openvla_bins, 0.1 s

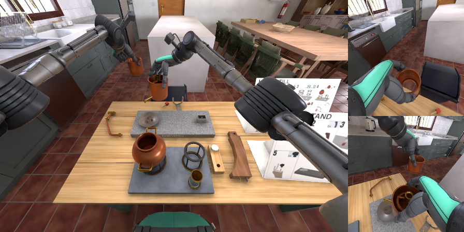R -82 -167 551, -38 82 42, -68 -55 48, 89, tips 14 -7 124, 20 95 126, 4 98 125, -13 95 122, -28 93 108. L -211 -287 611, 35 38 86, 68 53 -51, 68, tips 15 -7 125, 24 -90 125, 6 -90 125, -10 -43 56, -22 -41 51. Base. Head 0 38. Camera 1291, 0 -70 -72

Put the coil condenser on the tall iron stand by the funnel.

128 128 128 128 128 128 194 128 128 128 128 128 128 128 128 128 128 128 128 128 128 128 128 128 128 128 128 128 141 128 128 128 128 128 128 128 128 128 128 128 128 128 128 128 128 122 130 128 128
